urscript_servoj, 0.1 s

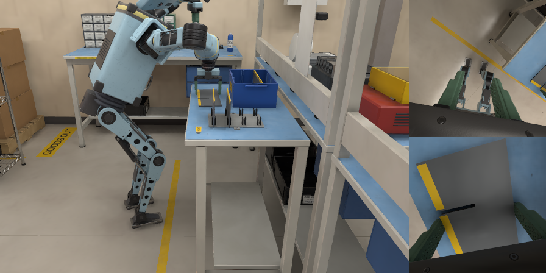R joints -15 107 30 141 87 -71 -7, 328 -324 877, 0 0 -100, 93 -36 0, 107. L joints 147 22 -78 97 -60 107 -98, 413 68 1177, 1 0 -100, 1 -100 0, 42. Torso joints 390. Base. Camera -334 -1858 1348, 36 85 -40, 92 -39 1
servoj([-0.2579, 1.8734, 0.5183, 2.4565, 1.5163, -1.2396, -0.1302]) # right
rq_move(7) # right
servoj([2.5603, 0.3854, -1.3664, 1.6868, -1.0547, 1.8756, -1.7052]) # left
rq_move(158) # left
set_torso([0.390])
set_base([0.000, 0.000, 0.0000])

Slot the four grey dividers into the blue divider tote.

servoj([-0.1666, 1.8551, 0.5443, 2.4646, 1.6097, -1.3133, -0.1559]) # right
rq_move(60) # right
